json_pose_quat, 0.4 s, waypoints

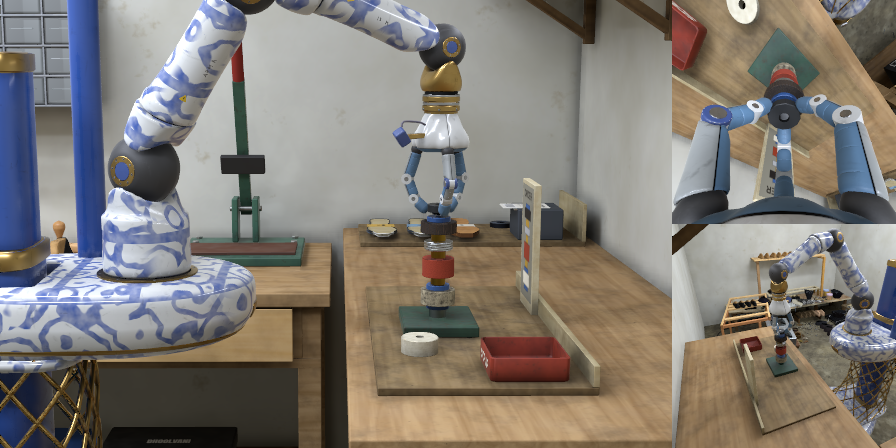R 530 18 216, 0 0 -100, -19 98 0, 32, tips 0 -24 145, 21 12 146, -20 12 146. Base. Camera 337 -1628 457, 2 99 -16, 100 -2 0
{"arm": {"position": [0.530, 0.018, 0.216], "rotation": [0.001, 0.097, -0.995, -0.001], "gripper": 0.032, "thumb": [0.000, -0.024, 0.145], "index": [0.021, 0.012, 0.146], "middle": [-0.020, 0.012, 0.146]}, "base": [0.000, 0.000, 0.000]}

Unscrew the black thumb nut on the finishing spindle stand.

{"arm": {"position": [0.530, 0.018, 0.218], "rotation": [-0.001, 0.527, -0.850, -0.002], "gripper": 0.017, "thumb": [0.000, -0.012, 0.140], "index": [0.004, 0.002, 0.137], "middle": [-0.001, 0.003, 0.136]}}
